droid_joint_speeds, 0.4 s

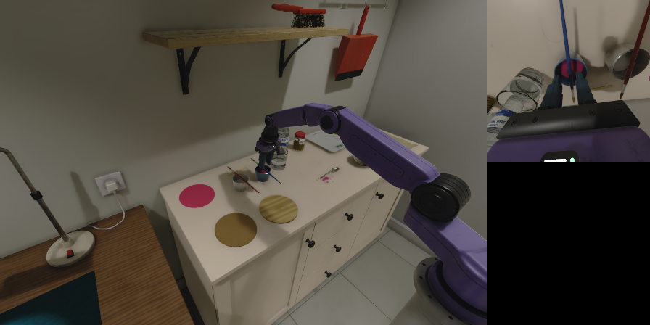R joints 24 -25 71 45 -1 56 0, 693 -54 87, 16 -2 -99, -3 100 -2, 28. Camera 54 490 646, 69 -47 -55, -56 -83 0

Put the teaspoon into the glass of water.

[0.10, 0.00, -0.09, 0.07, -0.11, 0.20, -0.66, 0.65]
